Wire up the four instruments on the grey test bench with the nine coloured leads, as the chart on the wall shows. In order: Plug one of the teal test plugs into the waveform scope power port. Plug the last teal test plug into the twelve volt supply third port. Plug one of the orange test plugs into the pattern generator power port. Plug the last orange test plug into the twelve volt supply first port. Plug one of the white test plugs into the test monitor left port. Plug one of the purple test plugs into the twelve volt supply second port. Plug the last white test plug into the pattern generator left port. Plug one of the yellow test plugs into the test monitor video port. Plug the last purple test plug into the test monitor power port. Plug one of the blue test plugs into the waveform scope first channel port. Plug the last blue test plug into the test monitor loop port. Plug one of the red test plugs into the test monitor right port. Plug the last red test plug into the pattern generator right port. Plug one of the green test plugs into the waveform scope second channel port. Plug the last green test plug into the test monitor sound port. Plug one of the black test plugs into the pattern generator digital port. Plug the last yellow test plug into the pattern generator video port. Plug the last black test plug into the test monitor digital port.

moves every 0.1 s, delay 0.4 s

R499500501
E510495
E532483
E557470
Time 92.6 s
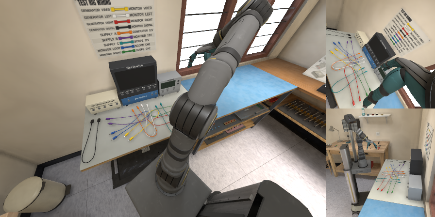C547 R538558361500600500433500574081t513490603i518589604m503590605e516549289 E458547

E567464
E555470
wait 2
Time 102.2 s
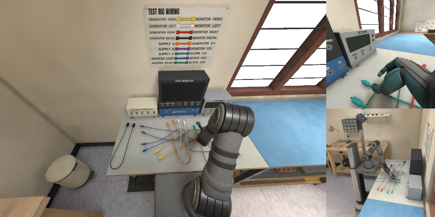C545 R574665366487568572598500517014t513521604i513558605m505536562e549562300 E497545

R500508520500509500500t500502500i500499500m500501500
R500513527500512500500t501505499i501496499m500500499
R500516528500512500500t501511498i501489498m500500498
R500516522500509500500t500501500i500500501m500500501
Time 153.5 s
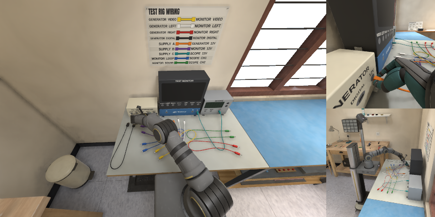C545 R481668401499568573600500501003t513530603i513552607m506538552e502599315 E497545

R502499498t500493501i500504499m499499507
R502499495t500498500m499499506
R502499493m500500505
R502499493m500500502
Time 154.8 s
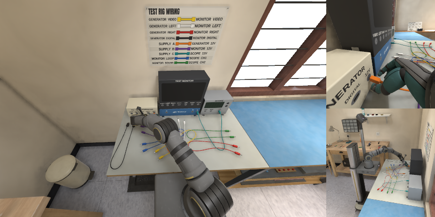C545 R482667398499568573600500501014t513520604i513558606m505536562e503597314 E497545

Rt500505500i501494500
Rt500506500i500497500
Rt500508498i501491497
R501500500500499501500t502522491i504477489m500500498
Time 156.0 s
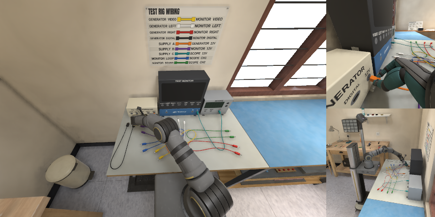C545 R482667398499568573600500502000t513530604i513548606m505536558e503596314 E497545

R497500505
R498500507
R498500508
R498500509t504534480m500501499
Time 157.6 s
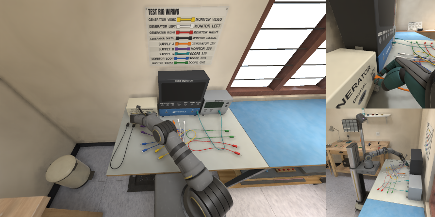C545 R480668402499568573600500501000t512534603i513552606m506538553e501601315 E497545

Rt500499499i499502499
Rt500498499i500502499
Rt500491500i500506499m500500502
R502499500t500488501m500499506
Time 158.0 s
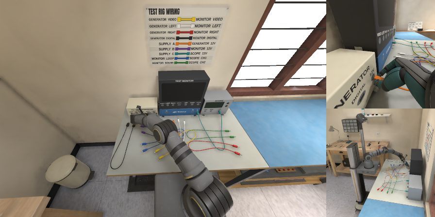C545 R481668401499568573600500501001t512532603i513554607m506538553e502600315 E497545

R502499498t500491501i500503499m500500505
R502498495t500496501m500500502
R502498493i500499500m500500502
R502498492500499500500
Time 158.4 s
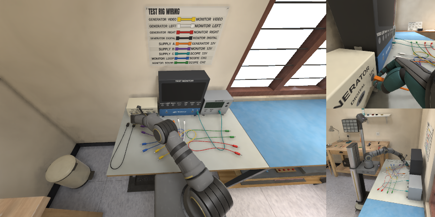C545 R481668401499568573600500501011t512524603i512558606m506537555e502600315 E497545

hold
Rm500500502
R501500499
Rm500500502
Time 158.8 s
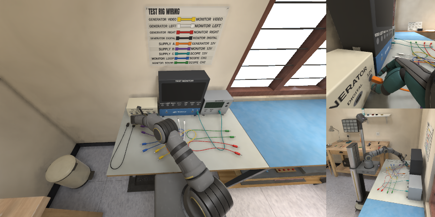C545 R482667399499568573600500501015t512520604i513559605m506537559e503597314 E497545

hold
Rt500503500i500496500m500500502
Rt500505500i500494500
Ri500494500
Rt501504500i501494500
Rt501504500i501494500
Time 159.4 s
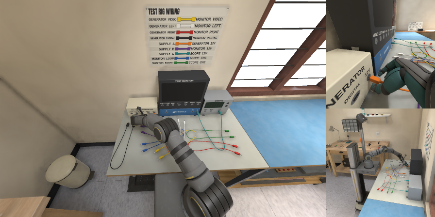C545 R482667398499568573600500502015t512520604i513558606m506537561e503596314 E497545

Rt501504500i501494500
Rt500504500i500499499
Rt500502500
Rt501513496i503483494m500500498
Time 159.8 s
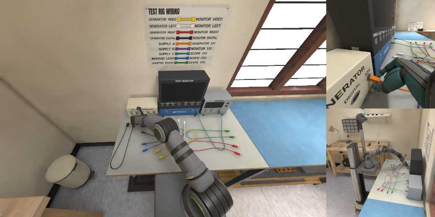C545 R482667398499568573600500502006t513525604i513551606m506537563e503596314 E497545

Rt503526488i506470485m500500497
Rt505535479i508462475
Rm500500497
Rt505535479m500500497
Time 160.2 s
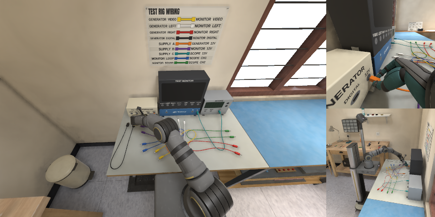C545 R482667398499568573600500502003t513528605i513550605m506537563e503596314 E497545

R500499501
R499499503m500500497
R498500504
R498500505
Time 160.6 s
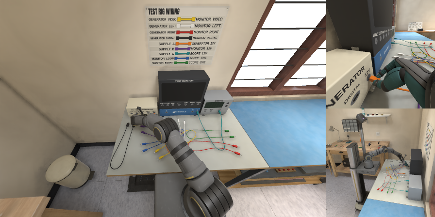C545 R482667398499568573600500502000t513530604i514548605m506537559e503596314 E497545

Rm500500498
hold
hold
R500500505t505533480m500501498
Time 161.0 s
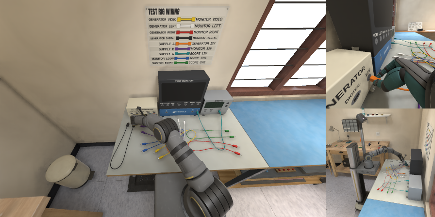C545 R481667399499568573600499501000t513531604i513548606m506537556e502597315 E497545

R500500506
hold
R500500506
hold
hold
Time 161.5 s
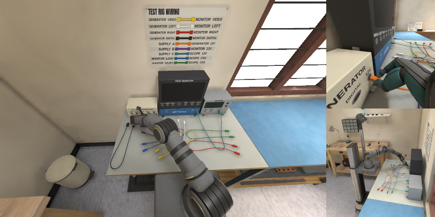C545 R481667399499568573600499501000t513531604i513548606m506538553e502598315 E497545

R500501507
hold
R500501507
hold
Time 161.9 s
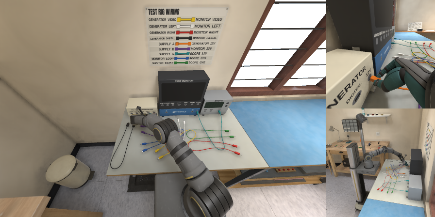C545 R481667399499569573600499501000t512531603i513548606m506538553e502598315 E497545

hold
R500500508
R499500509
hold
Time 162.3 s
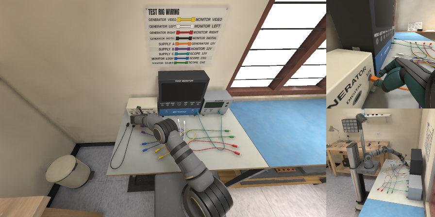C545 R481667400499569573600499501000t512531603i513548606m506538553e502598315 E497545

hold
hold
hold
R500501503
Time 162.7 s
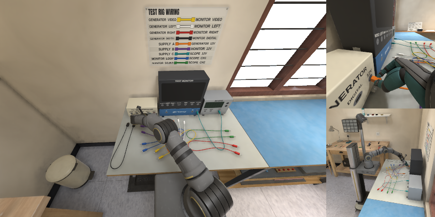C545 R481667400499568573600499501000t511531603i513549606m506538553e502599315 E497545

R501501501
R502501499
R502501497
hold
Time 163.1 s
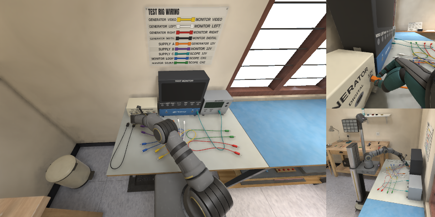C545 R481667400499568573600499501000t511531603i513549606m506538553e502599315 E497545

hold
hold
R501500500t505526488i506470483
R501500501t502509497i502489496
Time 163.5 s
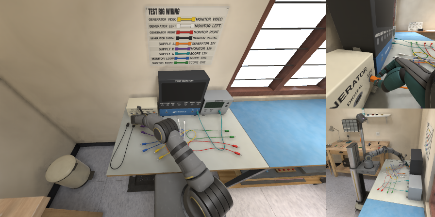C545 R482667399499568573600500502000t512531603i514548606m506538553e503597314 E497545

Rt500499500i500501500
Ri500501500
Rt500499500i499502500
R501497499t500498500i499502500
R502486489t500495500i499505500m500500501
R505473479501499500500t500488500i499510499m500500503
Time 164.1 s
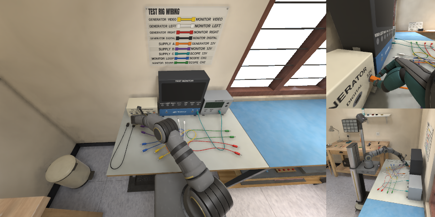C545 R482667400499568573600500502002t512529604i514550606m506538553e503598315 E497545

R519466471500496500500t500490500i500509499m500499506
R535466468500492500500m500497505
R552473468500489500500m499499506
R561481468500487500500
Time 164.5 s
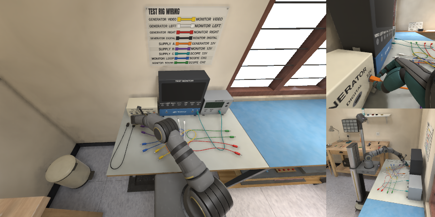C545 R482665397499568573600500502008t512525604i513554606m506538553e504592313 E497545

R566491469499486500500
R567499469499486500500
R565507470499487500500m500500501
R559514473499488500500
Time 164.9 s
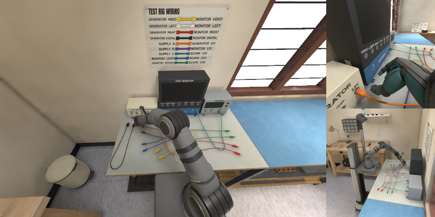C545 R493654387491567573599500512019t512517604i513562605m505536560e515570305 E497545

R546520480499490500500
R532523489499492500500
R517524498
R506522505
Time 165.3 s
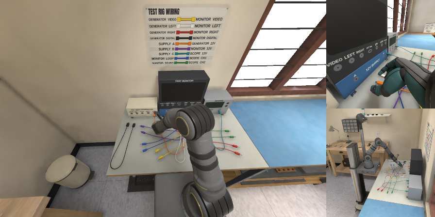C545 R515654377479567571596500529020t512517604i513562605m505536562e525559296 E497545

R500515506
hold
hold
hold
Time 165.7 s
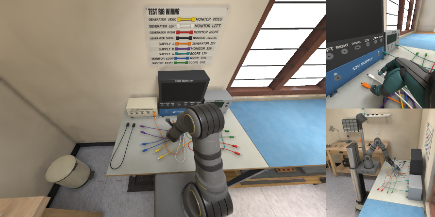C545 R525662373473568568593500537020t512517604i513562605m505536562e527562300 E497545

R498504511500503500500t501502500i500498500
R496509521500506500500t501503500i500497500
R494515528499508500500t501514498i501486497m500500498
R494518528499508500500t500500501i500499500m500501500
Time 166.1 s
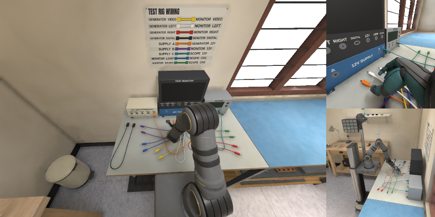C545 R525665374473568568593500537020t512517604i513562605m505536562e527563302 E497545

R495518522500506500500t501510498i501491498m500500499
R497517515500504500500t500495501i499506501m500500501
R499515507
R500514503
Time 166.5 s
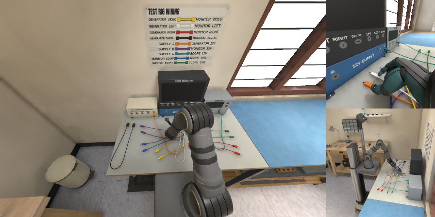C545 R524668381477568570595500531009t513524603i513554604m505536561e524569308 E497545

R501511501
R501508501
R501505500
hold
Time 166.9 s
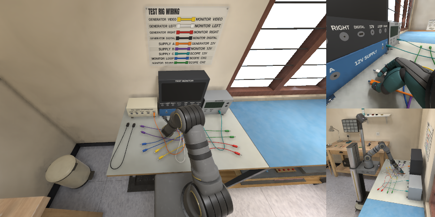C545 R523674386481568570596500526013t513521604i513558605m505536562e522575312 E497545

hold
hold
Rt500503500i500499500
Rt500505500i500497500
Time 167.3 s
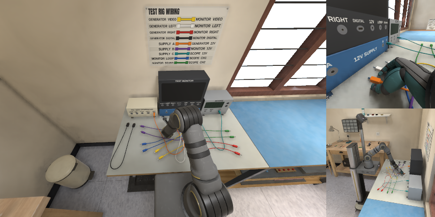C545 R523677386481568570596500526016t513520604i513559605m505536562e522577313 E497545

hold
Rt500505500i500496500
hold
Rt500503500i500496500
Rt499504500i500496500
Rt499504500i500496500
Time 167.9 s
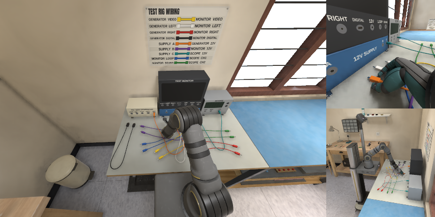C545 R523677386481568570596500526010t513524604i513557605m505536562e522577313 E497545

Rt499504500i500496500
Rt500504500i501496500
Rt500503499i500498499
Rt500509497i501492497m500500499
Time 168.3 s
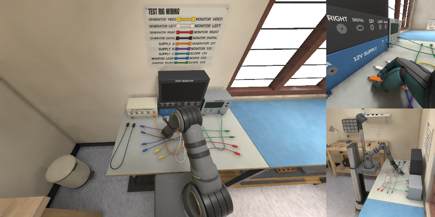C545 R523677386481568570596500526004t513528605i513553605m505536562e522577313 E497545

Rt501514494i502487495m500500497
Rt501510496i502491497
Rt500506498i501493498m500500497
Rm500500497
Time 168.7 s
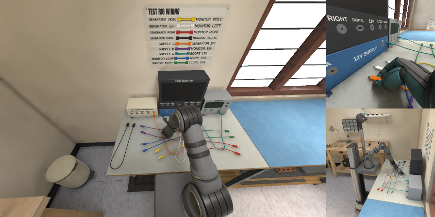C545 R523677386481568570596500526001t513530605i513551605m505536562e522577313 E497545

R500497500
R500484500t501507498m500500497
R498469500500501500500
R488457500500506500500
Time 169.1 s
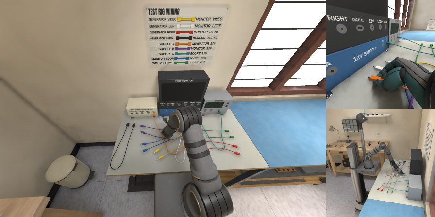C545 R523677386481568570596500526001t513530604i513551605m505536558e522577313 E497545

R476456499499512500500m500500498
R463474500498517500500t501508497
R458496501497519500500t501510497i501490497m500501498
R468511510497515500500t501512496i502489496
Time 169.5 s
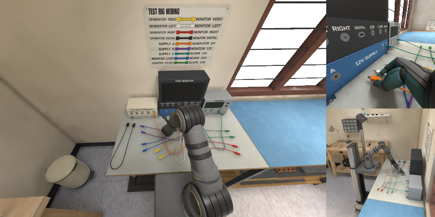C545 R522669386482568571597500524001t513530604i513551605m505537555e522571309 E497545

R482513520498509500500t501513495i502486495
R494510524t502515494i503485494
R498507522t502509497i502490497
R500504515t501507498i501492497
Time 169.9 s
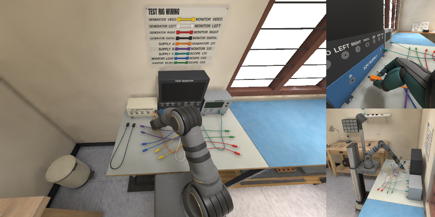C545 R510664387497570571600500505000t513531604i513551605m505537553e517574309 E497545

Rt501506498i500493497
hold
Ri501493498
Rt502507498
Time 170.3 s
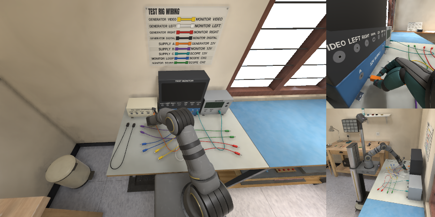C545 R508667394499571571600500501000t513531604i514551605m505538553e515581314 E497545

hold
hold
hold
hold
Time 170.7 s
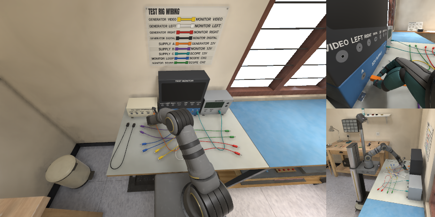C545 R508667395499571571600500502001t513531604i513551605m505538553e515581314 E497545

hold
hold
hold
R500501504
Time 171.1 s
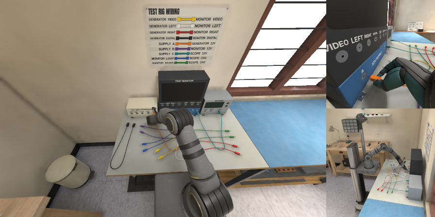C545 R508667395499571571600500502001t513531604i513551605m505538553e515581314 E497545

R500501507501500500500
R500501509
R500500508
R500500509
R500500509
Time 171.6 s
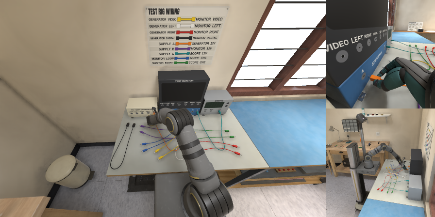C545 R508667396499571571600500502001t513531604i513551605m505538553e515582314 E497545

hold
R500499504t501507498i502491497
hold
Rt501509497i501489496
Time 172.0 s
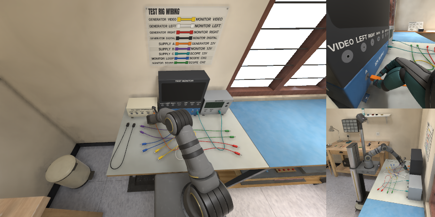C545 R507668399499570571600500502001t513531604i513551605m505538553e515584315 E497545

Rt502511496i502488496
Rt502513495i502486495
Rt503514494i503485494
Rt502516494i503483493
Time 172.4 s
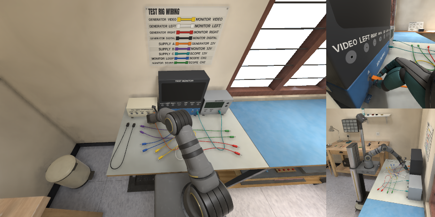C545 R507667400499570571600500502001t513531604i514551605m505538553e515585316 E497545

hold
hold
Rt503515494
hold
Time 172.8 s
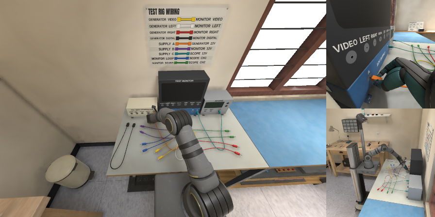C545 R507667400499570571600500502000t513532604i513551605m505538553e515585316 E497545

R500500501t503518492i504480491
R499500501t505529484i507470483
R497500502t506533481i508467480
R497500503i508466479
R498500504
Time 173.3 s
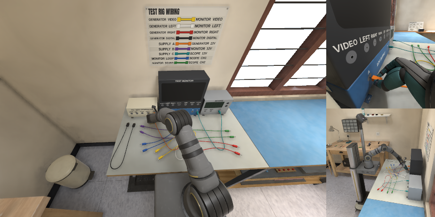C545 R507667400499570571600500502000t513532604i513551605m505538553e515585316 E497545

R499500506
R499500507
R500500508
R500500508
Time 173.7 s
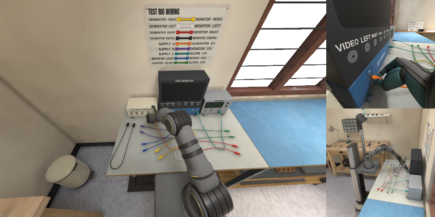C545 R507667400499570571600500501000t513533604i513550605m505537553e514585316 E497545

hold
hold
hold
R500501507
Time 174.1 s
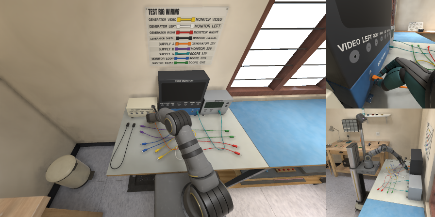C545 R507667401499570571600500501000t513533603i513551605m505537553e514586317 E497545

R500501508
R500501509
R499501510
R499501508
